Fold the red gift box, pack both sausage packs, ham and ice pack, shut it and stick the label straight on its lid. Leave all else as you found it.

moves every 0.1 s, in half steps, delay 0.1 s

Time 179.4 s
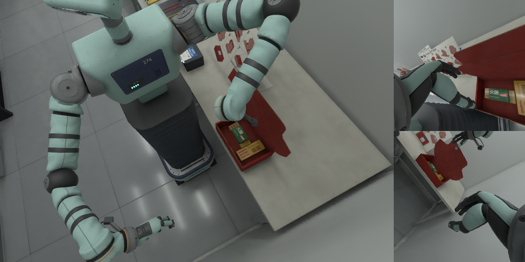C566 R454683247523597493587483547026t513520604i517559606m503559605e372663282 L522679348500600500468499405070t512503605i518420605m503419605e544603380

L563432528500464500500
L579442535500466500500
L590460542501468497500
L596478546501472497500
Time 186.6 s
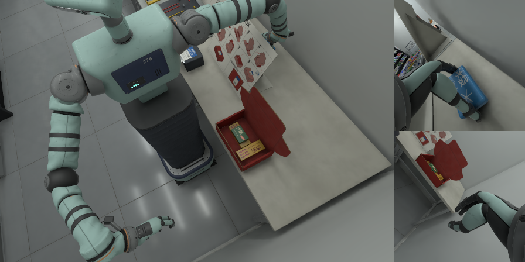C566 R454683248523597493587483547026t513520604i517559606m503559605e372663282 L577750488506600503545500411081t513520599i518407602m503407603e552644443

hold
Lt500487504i500514505m500506502
hold
L498498501
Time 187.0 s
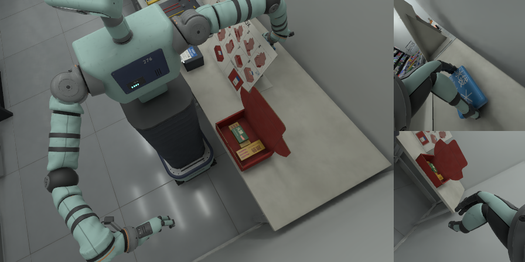C566 R454683247523597493587483547026t513520604i517559606m503559605e372663282 L577750488506600503545500411081t513517600i518406602m503408604e552644443

L498488501i499515505
L498476501
L499462498
L500454494
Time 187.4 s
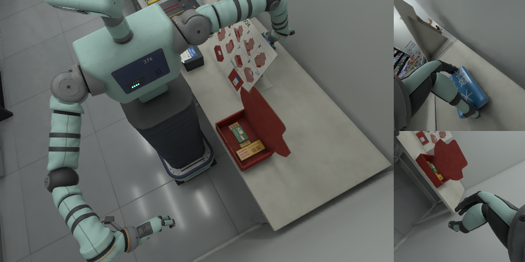C566 R454683248523597493587483547026t513520604i517559606m503559605e372663282 L577747488506600503545500411081t513517600i518406602m503408605e552642443

L499466496
L496484499
L498494501
hold
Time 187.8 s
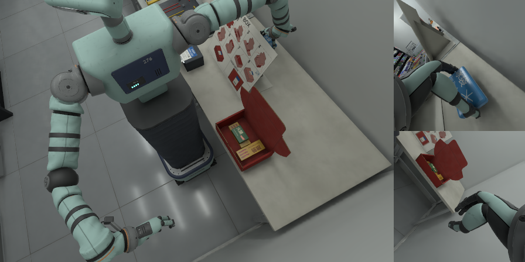C566 R454683247523597493587483547026t513520604i517559606m503559605e372663282 L577742487506600503545500411081t513517600i518406602m503408605e551636444

hold
hold
L506482483
L514472467
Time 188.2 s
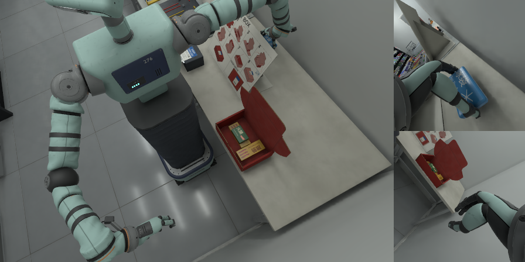C566 R454683248523597493587483547026t513520604i517559606m503559605e372663282 L577742487506600503545500411081t514516600i518406602m503408605e551636444

L508478476
L501490491t498488503i499513505m501507501
hold
hold
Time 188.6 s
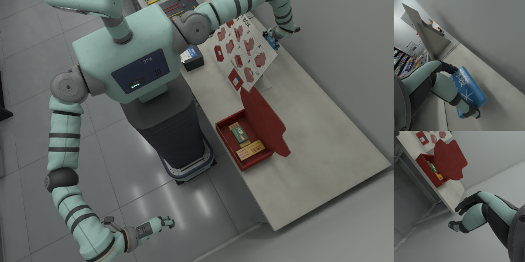C566 R454683247523597493587483547026t513520604i517559606m503559605e372663282 L579739482506600503545500411081t513516600i518408603m503408605e551632444

hold
hold
L516480462500502500500
L536464423
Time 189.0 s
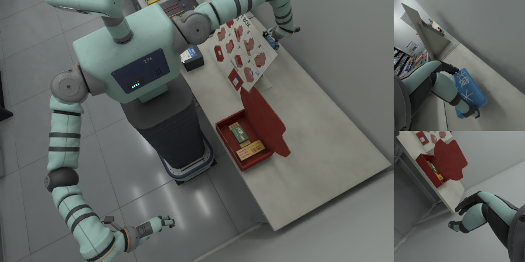C566 R454683248523597493587483547026t513520604i517559606m503559605e372663282 L580738482506600503545500411081t512516601i518408603m503408605e551632444

L541462408500502500500
L542466406
L542468406500502500500
L538468405
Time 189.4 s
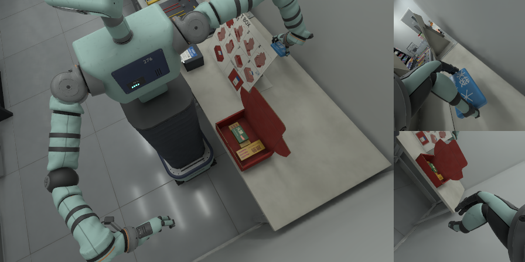C566 R454683247523597493587483547026t513520604i517559606m503559605e372663282 L590731461506600503544500410081t512516601i518408603m503408605e552629442

L536468406499502498500t500489503i499510504m501508501
L535464404499504498500
L531460404e515502458
L525456406500502500500
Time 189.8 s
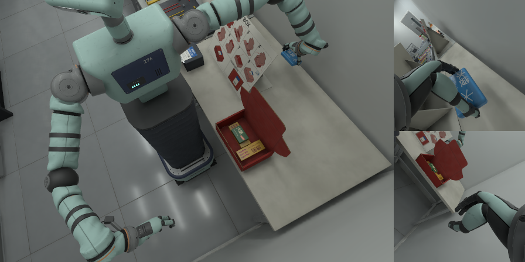C566 R454683248523597493587483547026t513520604i517559606m503559605e372663282 L599723437506600503542500409081t513515601i518407603m504407604e555629433

L518452404500502500500
L511448407500502500500
L504442411498504501500
L496436414
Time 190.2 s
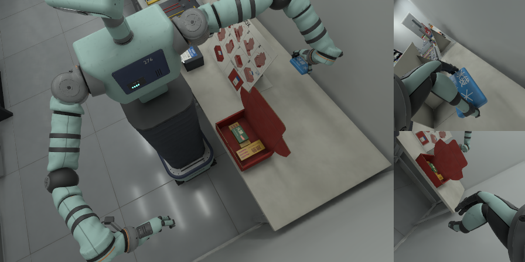C566 R454683247523597493587483547026t513520604i517559606m503559605e372663282 L602714419506600503540500408081t513515601i518407603m504407604e556628427

L488432415500502500500
L481430418501502502500
L476428422499504503500
L472428423
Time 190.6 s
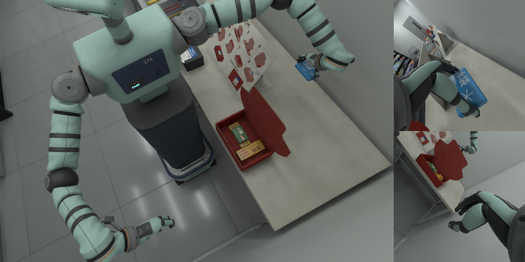C566 R454683247523597493587483547026t513520604i517559606m503559605e372663282 L599697398505600502538500407081t513515601i518407603m504407604e556623421

L464428426500502500500
L459428428501504502500
L453428430499504503500
L447432432499506503500
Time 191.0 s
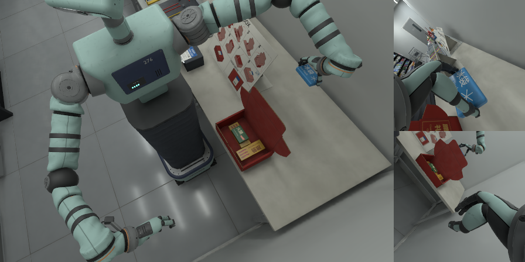C566 R454683247523597493587483547026t513520604i517559606m503559605e372663282 L592684383505600502535500406081t513515601i518407603m504407604e556618416

L442436434499506503500
L435438434501506502500
L428444437500506500500
L422450439498508501500
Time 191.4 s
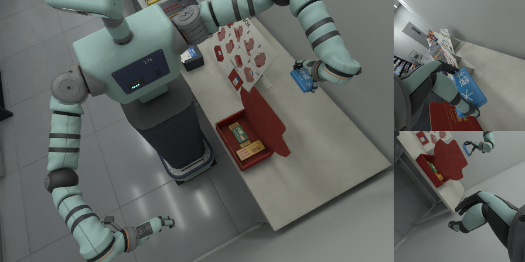C566 R454683247523597493587483547026t513520604i517559606m503559605e372663282 L579670368504600502531500405081t513515601i518407603m504407604e554611410

L419456442499510503500
L414464444501510502500e485470454
L409474444501512502500e484474450
L407484444498512501500i499510503m500510501e483480449
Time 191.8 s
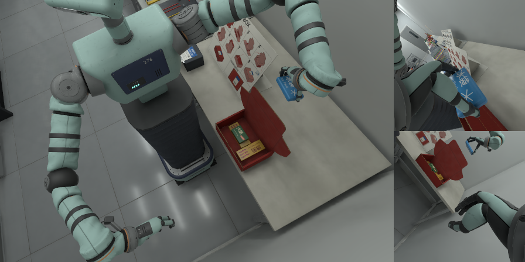C566 R454683247523597493587483547026t513520604i517559606m503559605e372663282 L559661354504600501522500403081t513515601i518407603m504407604e551604400

L406500447498514501500
L406514447501516502500
L409532450501518502500
L416548452498520501500
